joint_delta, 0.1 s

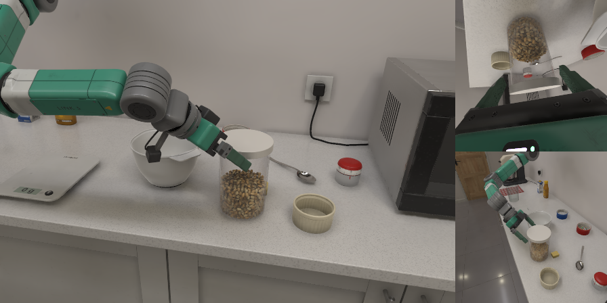R joints 79 65 -83 85 99 -61 -52, 554 -212 155, 51 53 -68, -72 69 0, 110. Torso joints 286. Base. Camera 664 -839 471, -15 89 -44, 98 18 3

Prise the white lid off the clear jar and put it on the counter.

R464567473505456463589500 B500500500
